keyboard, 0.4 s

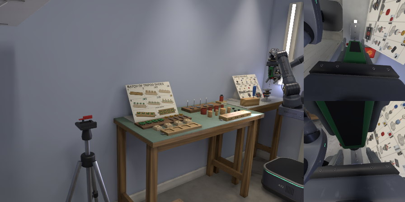R 1289 342 2443, -68 57 -46, -56 1 83, 74. L 1288 244 2446, 0 100 0, -56 0 83, 42. Base. Camera 548, 0 23 97, 100 -2 0

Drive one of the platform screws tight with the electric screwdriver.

R> d2 f73 w5 L> x12
